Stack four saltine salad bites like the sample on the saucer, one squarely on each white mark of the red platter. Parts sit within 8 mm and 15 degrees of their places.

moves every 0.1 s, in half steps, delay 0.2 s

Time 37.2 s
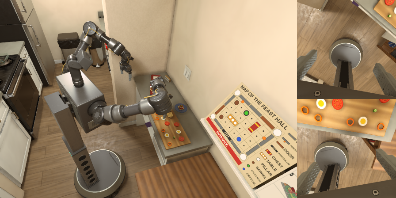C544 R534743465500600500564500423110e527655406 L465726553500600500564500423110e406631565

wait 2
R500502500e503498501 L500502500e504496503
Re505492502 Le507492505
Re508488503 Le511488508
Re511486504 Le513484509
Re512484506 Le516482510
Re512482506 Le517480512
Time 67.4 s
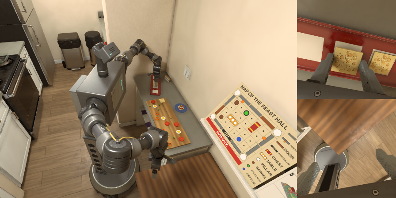C544 R526743361500600500481500402110e483646327 L537796617500600500505500600050e490687619

L500530500
L500532500
L499524498
L499514498
L500506500502500499510
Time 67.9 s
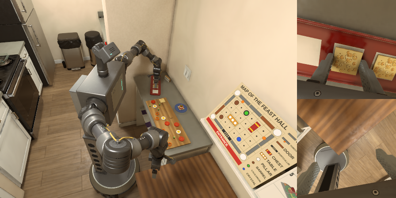C544 R526743361500600500481500402110e483646327 L537802617500600500505500600050e492688617

L500500500502500499508
hold
hold
hold
hold
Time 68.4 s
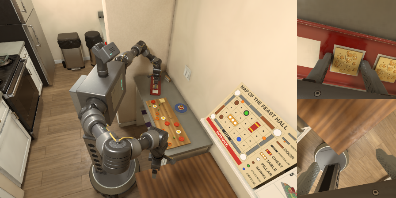C544 R526743361500600500481500402110e483646327 L537803617500600501505499600058e493689617

hold
hold
L500480500
L501460497
L503452483500512500500
L508458465500524500503
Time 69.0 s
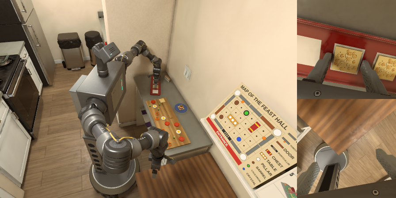C544 R526743361500600500481500402110e483646327 L537800617500600500505500600058e493688617

L512468447498532501500
L517478434498536501500
L519490429500536500500
L519498429500536500500e538498486
L517500430500536500500e543498484
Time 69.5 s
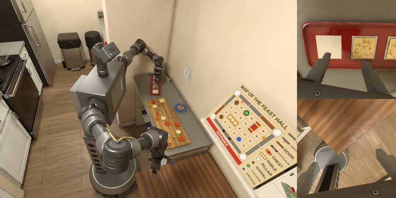C544 R526743361500600500481500402110e483646327 L540791605500600500530500595061e491686618

L517500430500538500500
L517500430500538500500
L517500430500536500500
L517500430500536500500
L517500430500536500500
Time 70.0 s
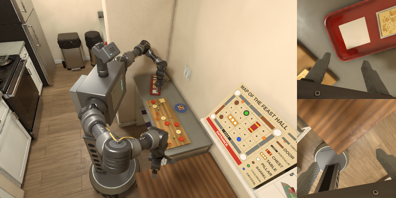C544 R526743361500600500481500402110e483646327 L544791586500600500560500580061e501686614

L519500429498536501500
L517500430500538500500
L517500434500538500500
L513500440500536500500e547498464
L512498452500532500500
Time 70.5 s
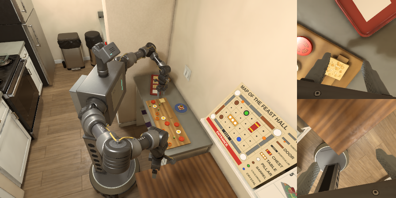C544 R526743361500600500481500402110e483646327 L549792568501600500583499556061e514688606

L509498464500526500500
L504500480500514500500
hold
hold
L499500503498500501500
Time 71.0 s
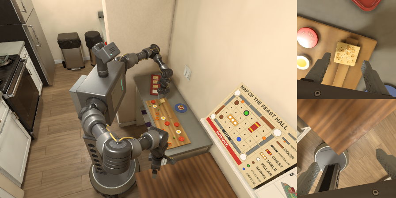C544 R526743361500600500481500402110e483646327 L551791558500600500593499536061e522688600

hold
L500500500
L499502498
L500518500500502500500
L500534500
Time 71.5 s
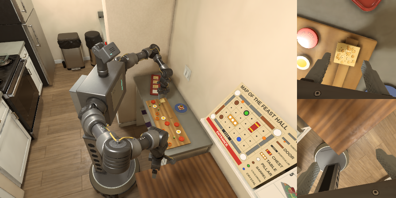C544 R526743361500600500481500402110e483646327 L551792558500600500593500536061e522688600

L500536500
L500528500502502499497
L500518500502500499496
L500508500500500500500
L500502500500500500497
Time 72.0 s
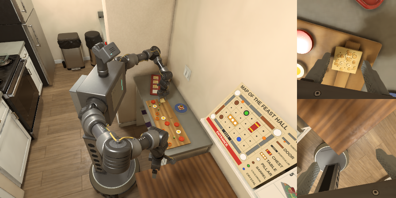C544 R526743361500600500481500402110e483646327 L551799558500600500594500535057e524691598

hold
L500500500500500500497
hold
L500500500500500500497
hold
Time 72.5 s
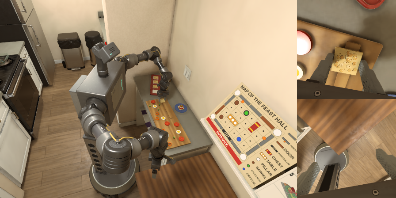C544 R526743361500600500481500402110e483646327 L551799558500600500594500535051e524692598

hold
L498486501
L497472504
L491468522500508500496
L480472545500516500509
L469480570498522501500
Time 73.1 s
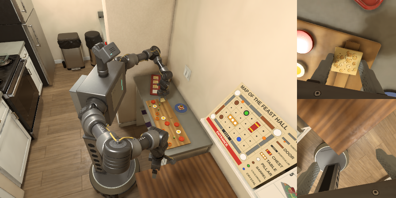C544 R526743361500600500481500402110e483646327 L551797559500600500594500535050e523691599

L464488586498524501500
L461496594500524500500
L460504592502524499500
L464510586502524499500
L467514578500524500500
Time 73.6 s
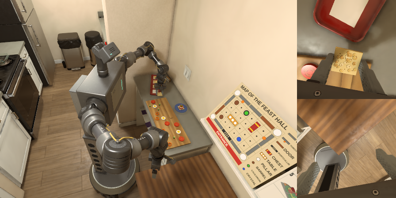C544 R526743361500600500481500402110e483646327 L545792574500600500598500519050e507687611

L475516563500522500500
L480516547500518500500
L488510526501512502500
hold
hold
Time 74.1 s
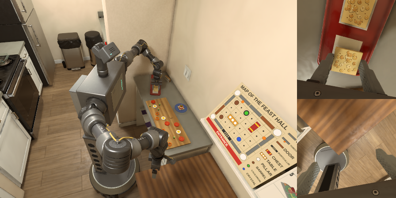C544 R526743361500600500481500402110e483646327 L536795594500600500600500498050e494686617

hold
hold
L500516500
L500532500
L500534500
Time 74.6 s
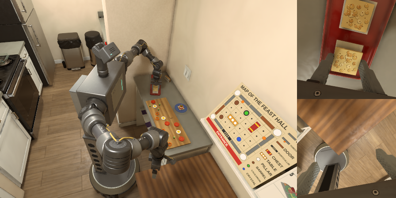C544 R526743361500600500481500402110e483646327 L536796596500600500600500494050e494687617

L501524502
L500512500
L500504500499498498510
L500500500499498498508
L498500501
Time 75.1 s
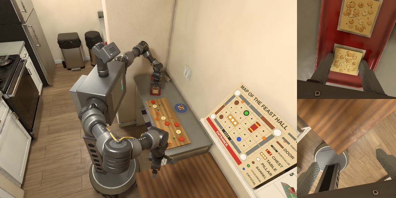C544 R526743361500600500481500402110e483646327 L536803597499600500600501494050e497689615

hold
hold
hold
hold
L499482498
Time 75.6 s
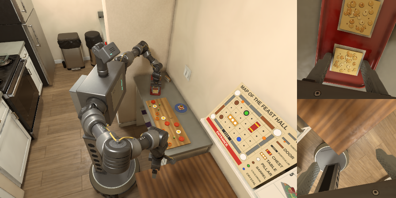C544 R526743361500600500481500402110e483646327 L536803597500600500600500495058e497689616

L498466496
L497460475500494500500
L493464448500486500495
L489474421500482500500e522494491
L487482404500480500500e539496484
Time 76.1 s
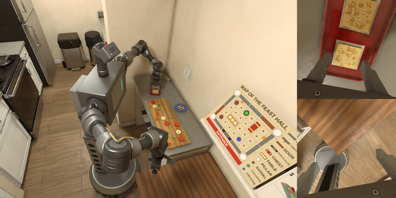C544 R526743361500600500481500402110e483646327 L535798596500600500600500496058e495687617

L485490396500480500500
L484498397500480500500
L484500403501480502500
L486500411500480500500
L489500427500480500500
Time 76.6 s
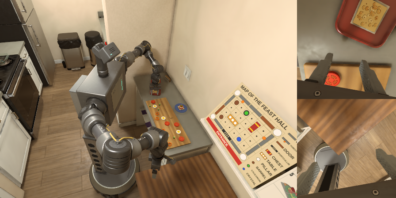C544 R526743361500600500481500402110e483646327 L532793573501600500599499513053e505687612

L491500449498484501500
L495500471498490501500
hold
hold
hold
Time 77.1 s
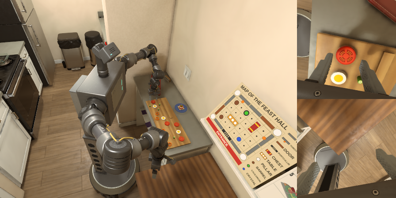C544 R526743361500600500481500402110e483646327 L529793554500600500596500529053e517690604

L500518500e506504495
L500534500e509512491
L500538500
L500528500
L501518502
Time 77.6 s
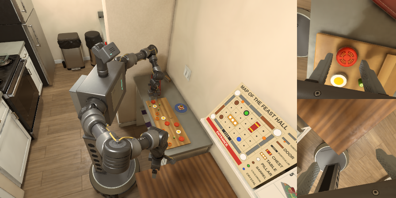C544 R526743361500600500481500402110e483646327 L529796554500600500596500529053e518691603

L498508501
hold
hold
L500500500500500500490
hold
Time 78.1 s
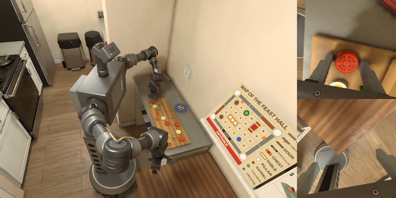C544 R526743361500600500481500402110e483646327 L529801554500600500596500529053e518694602

hold
hold
hold
hold
L500486500
L502474504
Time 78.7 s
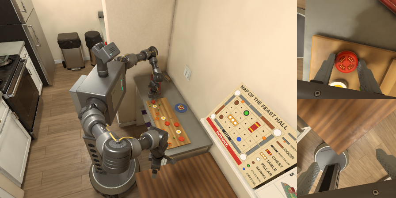C544 R526743361500600500481500402110e483646327 L529801554500600500596500529043e518694602

L505468524
L506472550
L511478579
L513486596
L515494604
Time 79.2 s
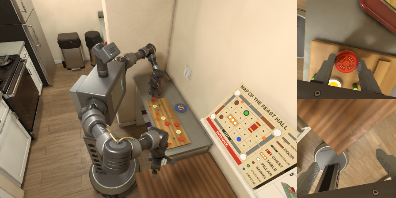C544 R526743361500600500481500402110e483646327 L530795561500600500596500529043e513690606

L516500603
L516504597
L513504587
L510504571
L507504552
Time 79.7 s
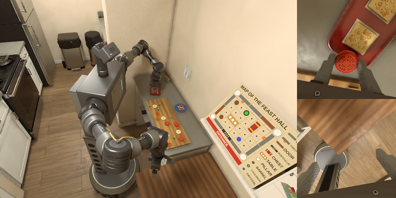C544 R526743361500600500481500402110e483646327 L534794587500600500596500529043e497687616

L504502527
L503500510
hold
hold
L499500498
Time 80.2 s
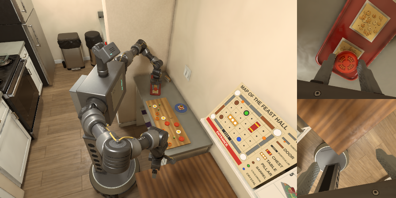C544 R526743361500600500481500402110e483646327 L536795597500600500596500529043e493686617

hold
L500510500
L500524500
L500530500
L500528500e519502493
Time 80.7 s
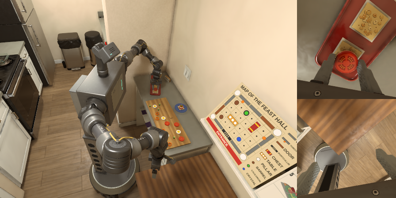C544 R526743361500600500481500402110e483646327 L536796597500600500596500529043e493687617

L500520500
L502508499
L499502498500502500510
hold
L500500500500500500500
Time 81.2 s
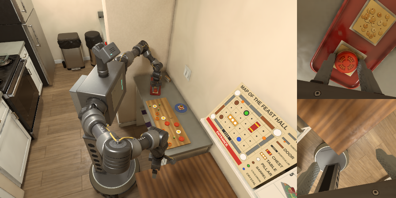C544 R526743361500600500481500402110e483646327 L536801597500600500596500529043e497688616

L500500500
hold
hold
L500484500
L500470496
L505466473
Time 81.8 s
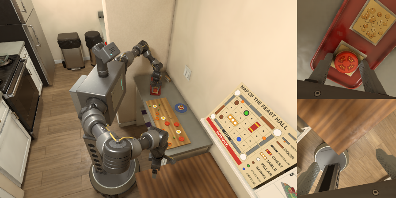C544 R526743361500600500481500402110e483646327 L536802597500600500596500529053e497688616

L511470448
L517476421
L520484404
L523492396
L523498396
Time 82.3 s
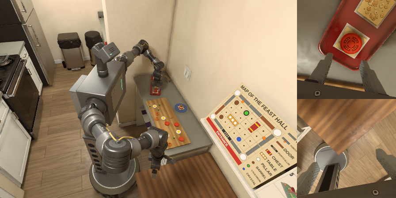C544 R525742361500600500481500402110e483646327 L538794587500600500596500529053e499686615

L522500394
L520500395e581506441
L522500394e580506435
L523500396e578506427
L522500394
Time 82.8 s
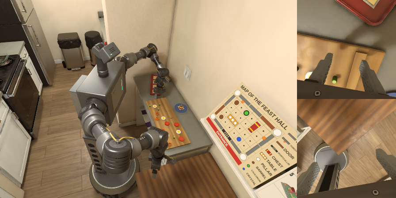C544 R526743361500600500481500402110e483646327 L543793562500600500596500529053e519689602

L522500394
L522500394
L522498394
L521498397
L521500397
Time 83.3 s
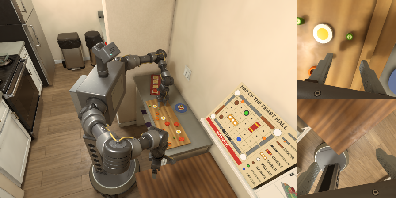C544 R526743361500600500481500402110e483646327 L549793531500600500596500529053e538691581

L521500397
L522500394e536500400
L521500401e528500407
L519498411
L514498427
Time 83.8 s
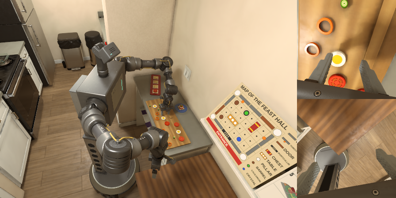C544 R526743361500600500481500402110e483646327 L555793504500600500596500529053e550693556

L511500448
L505500473
L501500493
hold
hold
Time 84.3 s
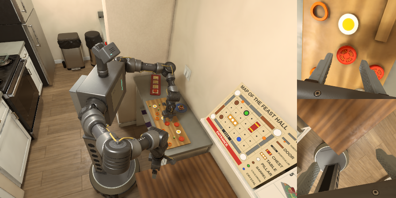C544 R526743361500600500481500402110e483646327 L559793487500600500596500529053e553695540

L500518500
L500536500
L498538501
L501528502
L501516502
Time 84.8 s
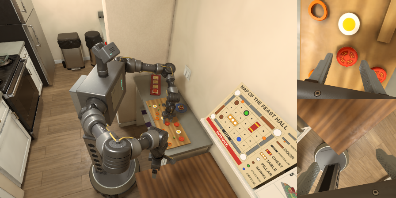C544 R526743361500600500481500402110e483646327 L559797487500600500596500529053e552697539

L500508500
hold
hold
L498500501500500500489
hold
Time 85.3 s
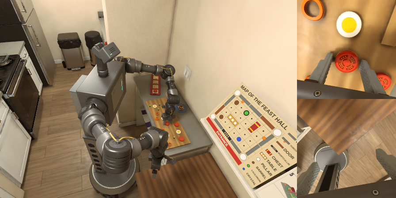C544 R526743361500600500481500402110e483646327 L559801487500600500596500529053e552700538

hold
L501500502
hold
L500500500
hold
